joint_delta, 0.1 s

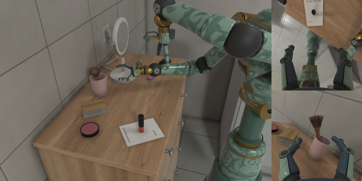R joints 14 28 -4 85 -136 2 -134, 529 -301 128, 100 2 8, -2 -88 48, 58, tips 0 -35 97, 0 34 97. L joints 110 6 -90 69 -72 98 -25, 410 -47 297, 0 0 -100, 0 -100 0, 83, tips 0 50 96, 0 -49 97. Torso joints 616. Camera 649 629 641, -17 -82 -55, -97 22 -3

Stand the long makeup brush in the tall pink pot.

R440448579612466576483501t500499500i500500500 L499498499496499500498500
